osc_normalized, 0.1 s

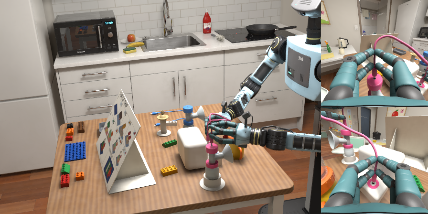R 567 91 112, 78 62 -6, 63 -77 10, 0, tips 18 -2 131, 19 13 131, -19 10 132, -19 -8 131. L 625 334 235, 86 -51 5, -51 -86 -1, 0, tips 19 7 131, 19 -8 132, -19 -8 131, -19 9 131. Base. Camera 1009 1531 880, -15 -91 -40, -98 19 -6

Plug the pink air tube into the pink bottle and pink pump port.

[0.000, 0.000, -0.012, 0.000, 0.000, 0.000, 1.00, 0.000, 0.000, 0.000, 0.000, 0.000, 0.000, 0.000, 0.000, 0.000, 0.000, 0.000, 0.000, -0.001, 0.002, -0.016, 0.000, 0.000, 0.000, 1.00, 0.000, 0.000, 0.000, 0.000, 0.000, 0.000, 0.000, 0.000, 0.000, 0.000, 0.000, 0.000, 0.000, 0.000, 0.000]
